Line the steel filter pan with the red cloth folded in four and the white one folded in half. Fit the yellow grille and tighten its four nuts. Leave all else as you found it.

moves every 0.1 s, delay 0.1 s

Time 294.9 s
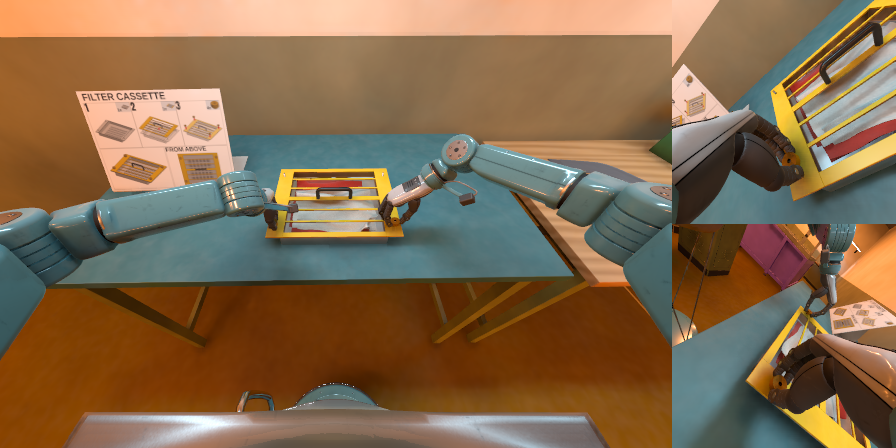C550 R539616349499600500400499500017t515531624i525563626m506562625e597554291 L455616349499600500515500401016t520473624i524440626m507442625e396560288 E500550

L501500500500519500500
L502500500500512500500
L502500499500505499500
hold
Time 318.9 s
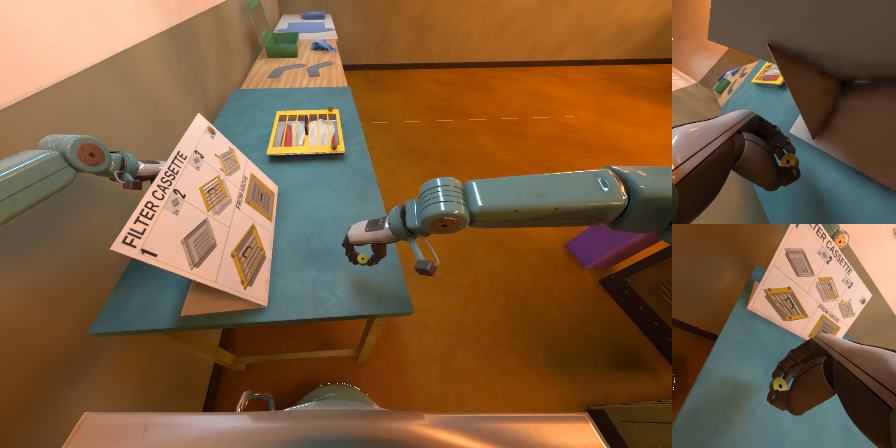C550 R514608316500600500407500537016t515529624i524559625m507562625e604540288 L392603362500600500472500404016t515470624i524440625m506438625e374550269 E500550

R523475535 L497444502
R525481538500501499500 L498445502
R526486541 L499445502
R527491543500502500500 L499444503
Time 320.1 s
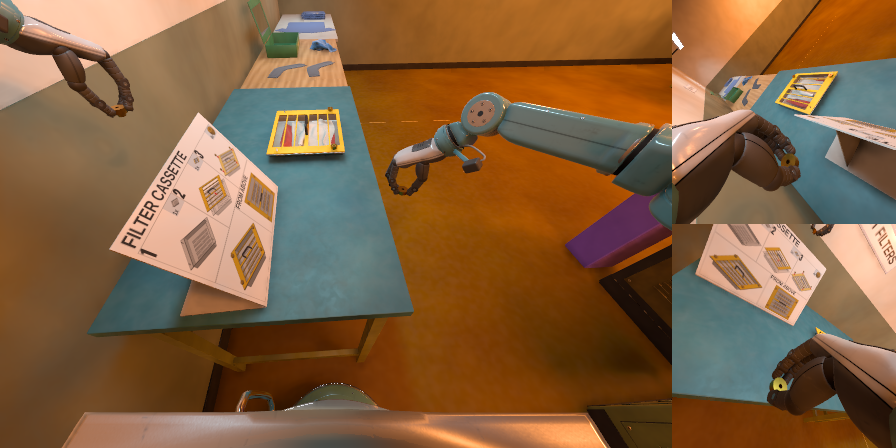C550 R541594356500600500409500541016t515529624i524559625m507562625e602538290 L390546364500600500472500404016t515470624i524440625m506438625e380529278 E500550

R500499500
hold
Lt501485496i498509497
B500498501
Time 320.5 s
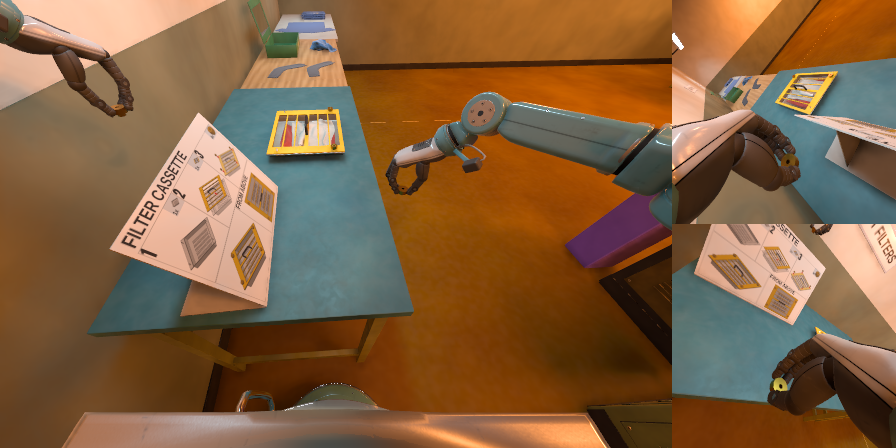C550 R541594356500600500409500541016t515529624i524558625m507562626e602538290 L391546364500600500472500404016t515470624i524440625m506438625e380529278 E500550

B500493506
B501486512
B501479518
B501472524
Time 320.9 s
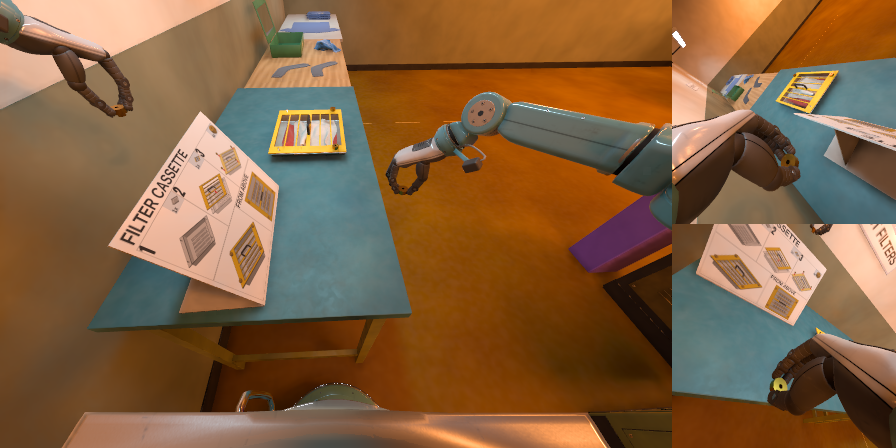C550 R541594356500600500409500541016t515529624i524558625m507562626e602538289 L391547364501600500472500404016t515471624i524441625m506438625e380529278 E500550

B502465530
B503459535
L501500501 B503454540
B503449544
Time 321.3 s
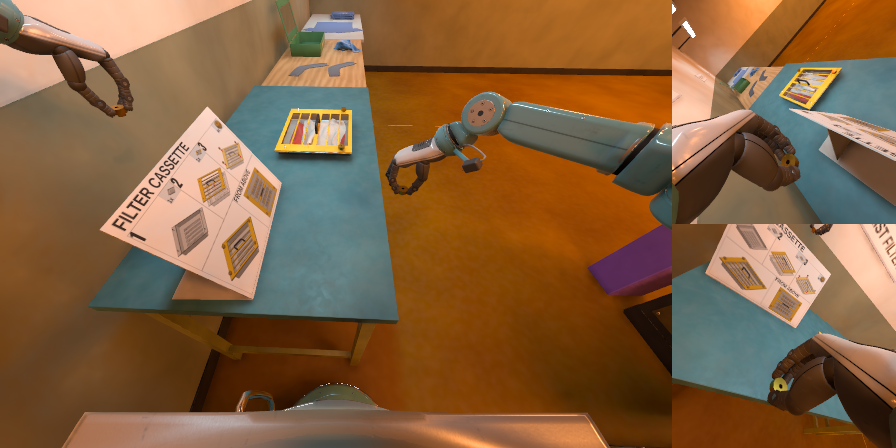C550 R541594356500600500409500541016t515529624i524558625m507562626e601538288 L391546364500600500472500404016t515471624i524441625m506438625e379529279 E500550

B504444548
B505440552
B505436555
B505434557
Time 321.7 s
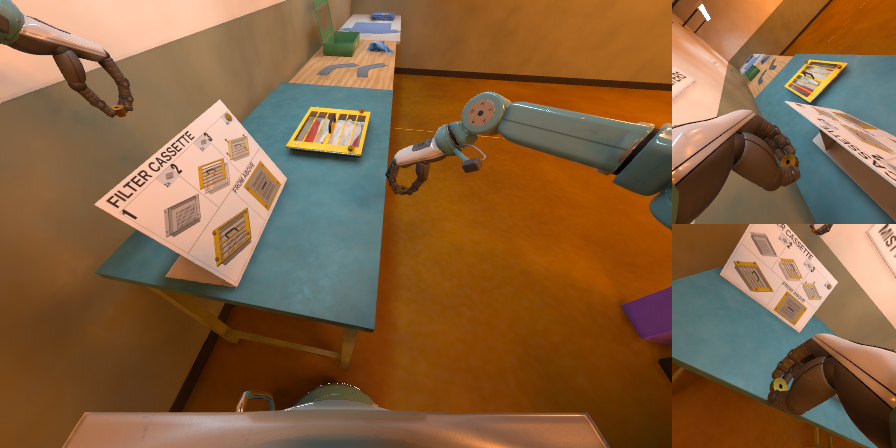C550 R541594356500600500409500541016t515529624i524558625m507562626e600538287 L390547364500600500472500404016t515471624i524441625m506438625e378529280 E500550

R500500500 B505432559
B506431560
B506430561
B506430561
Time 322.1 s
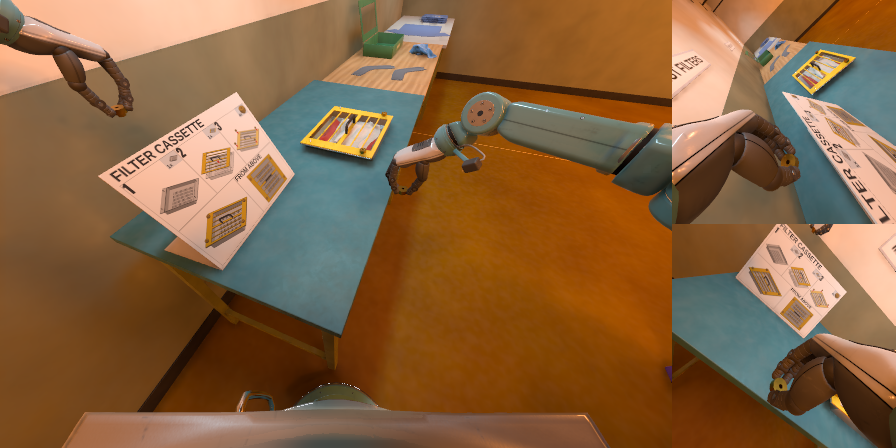C550 R541594356500600500409500541016t515529624i524558625m507562626e600538287 L390546364500600500472500404016t515471624i524441625m506438625e378529280 E500550

B506431560
B506433558
B505436555
B504439553
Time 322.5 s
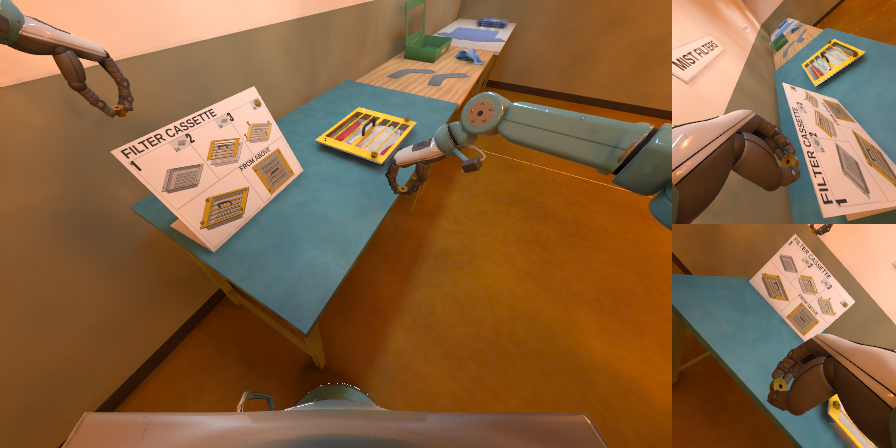C550 R540594356500600500409500541016t515529624i524558625m507562626e600538287 L390546364500600500472500404016t515471624i524441625m506438625e378529280 E500550

B504442550
B504446546
B503452542
B503458537
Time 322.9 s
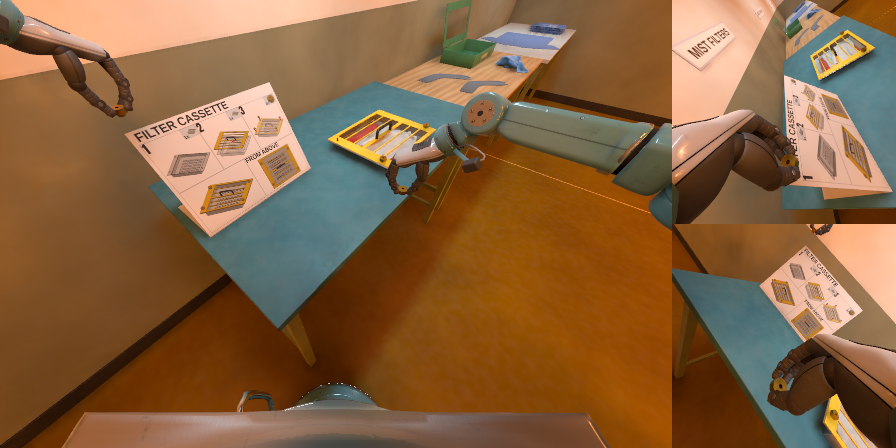C550 R540594356500600500409500541016t515529624i524558625m507562626e600538288 L390546364500600500472500404016t515471624i524441625m506438625e378529279 E500550

B502463532
L499500500 B501469526
B501476521
B501483515
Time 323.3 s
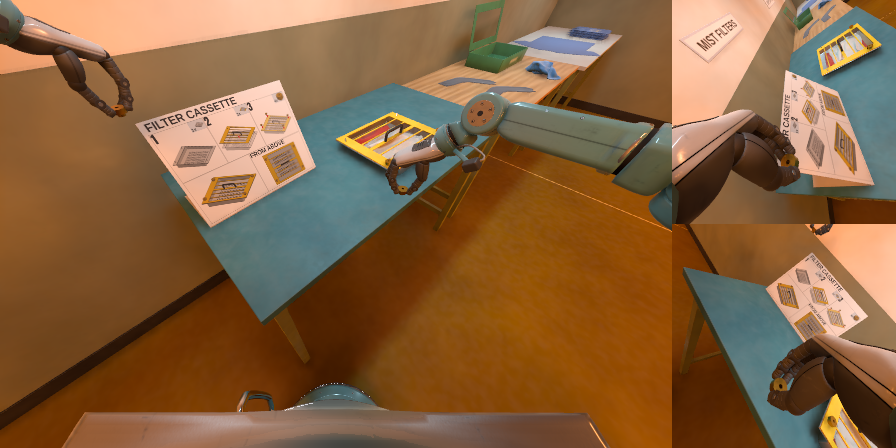C550 R540594356500600500409500541016t515529624i524558625m507562626e601538289 L390546364500600500472500404016t515471624i524441625m506438625e379529278 E500550

B501490508
Rt502516496m499491496 B500496503
B501497502
B504494504
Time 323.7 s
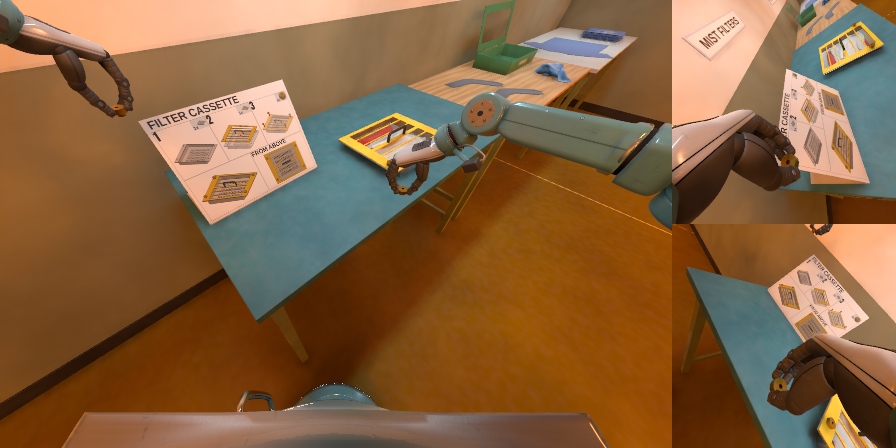C550 R540594356500600500409500541016t515529624i524558625m506562625e602538289 L390546364500600500472500404016t515471624i524441625m506438625e380529278 E500550

B508488506
B510483509
B513478512
B515474514
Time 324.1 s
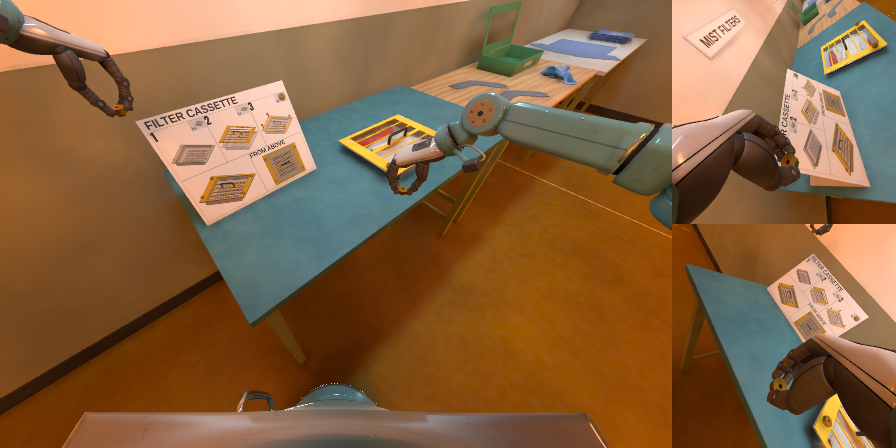C550 R541594356500600500409500541016t515529624i524559625m506562625e601538288 L391546364500600500472500404016t515471624i524441625m506438625e380529277 E500550

B518470516
B520467518
B523463520
B525460522
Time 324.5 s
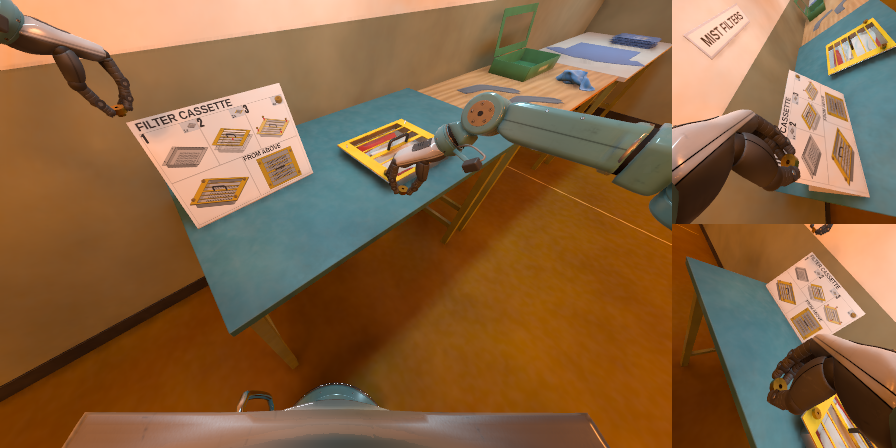C550 R541594356500600500409500541016t515529624i524559625m506562625e601538288 L391546364500600500472500404016t515471624i524441625m506438625e379529277 E500550

B527456524
B529453526
B531450528
B533448529
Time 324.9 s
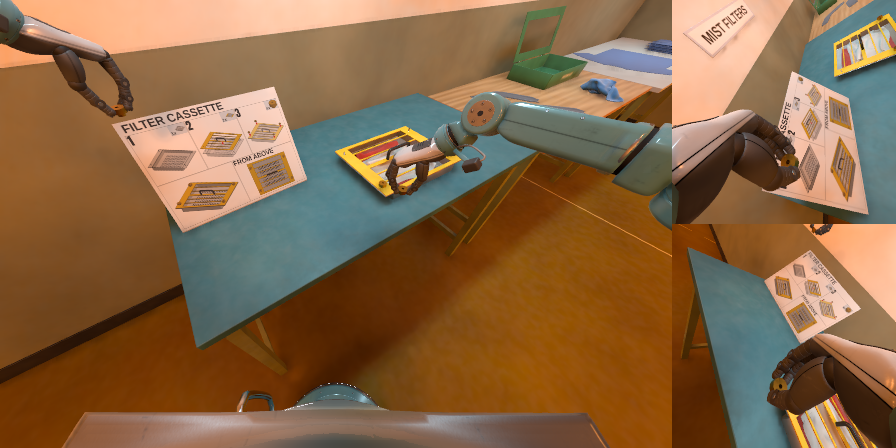C550 R541594356500600500409500541016t515529624i524559625m506562625e600538287 L390546364500600500472500404016t515471624i524441625m506438625e378529277 E500550

B534446530
B535444531
B536442532
B537441532
